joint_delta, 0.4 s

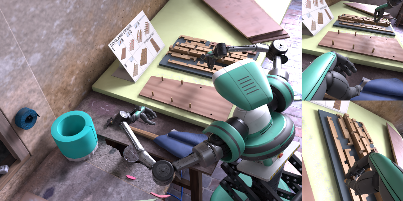R joints 127 63 -82 122 67 -100 80, 558 -239 151, 0 -1 -100, 89 -46 1, 0, tips 17 39 125, 24 52 125, 6 55 126, -10 42 58, -22 41 52. L joints 100 78 -60 91 138 -89 -12, 499 295 172, -48 -46 -75, -70 71 1, 31, tips 15 -24 124, 22 -70 126, 4 -70 125, -13 -71 121, -27 -72 109. Torso joints 61. Base. Camera -406 944 1445, 57 -41 -71, -68 -73 -12

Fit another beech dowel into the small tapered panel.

R492339479484495454640500t498507498i499498499m500494497r500500500l500500500 L500500500501500501501501t500500500m500500500r500499500l500500500 B500500500
